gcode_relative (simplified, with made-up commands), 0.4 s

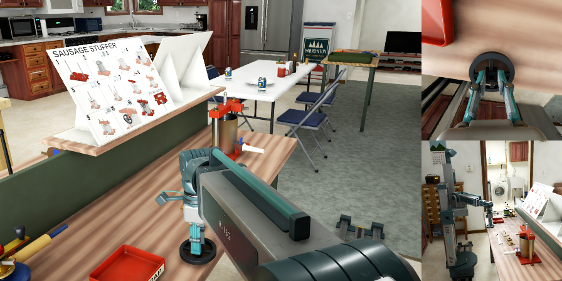R 388 -336 31, 0 0 -100, 22 -98 0, 24. Base. Camera 44 302 603, 40 -84 -37, -90 -43 0

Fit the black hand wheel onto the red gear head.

G91 G1 X0.4 Y-13.3 Z30.1 A-0.3 B-2.5 C-0.5 S14.1
